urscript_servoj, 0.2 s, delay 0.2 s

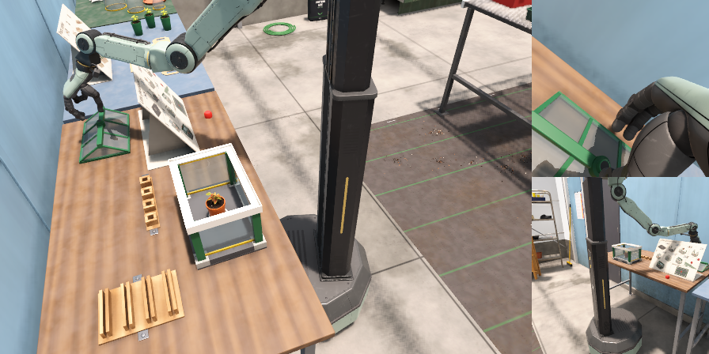R joints 18 41 58 12 -72 -36, 773 -171 135, -11 -13 -99, 95 27 -14, 50, tips 20 22 149, 31 91 150, 8 91 150, -13 48 80. Torso joints 755. Base. Camera 99 1037 857, 3 -74 -67, -100 1 -6
servoj([0.3072, 0.7085, 1.0156, 0.2116, -1.2591, -0.6345])
rq_move(145)
set_thumb([0.020, 0.022, 0.149])
set_index([0.031, 0.091, 0.150])
set_middle([0.008, 0.091, 0.150])
set_ring([-0.013, 0.048, 0.080])
set_torso([0.755])
set_base([0.000, 0.000, 0.0000])

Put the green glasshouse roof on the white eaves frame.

servoj([0.3205, 0.7073, 0.9736, 0.2112, -1.2086, -0.6518])
rq_move(143)
set_thumb([0.020, 0.021, 0.149])
set_base([0.000, 0.000, -0.0003])
